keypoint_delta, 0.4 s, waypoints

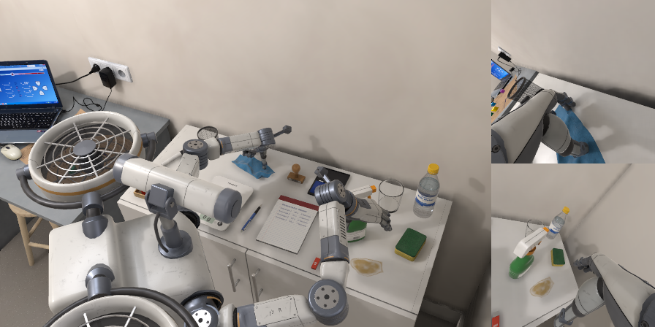R 214 1070 807, 0 100 0, 96 0 29, 96, tips 15 -12 123, 21 106 124, 4 106 125, -13 107 122, -28 104 102. L -79 1287 1322, 0 100 0, 50 0 -86, 74, tips 15 -2 125, 24 -91 126, 6 -92 125, -10 -40 66, -22 -39 60. Camera 1303, -7 70 71, 100 10 0

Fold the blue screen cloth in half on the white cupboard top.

R500500500 L502506498506501492493501509t500506499i500495499m500494500r500500500l501500500
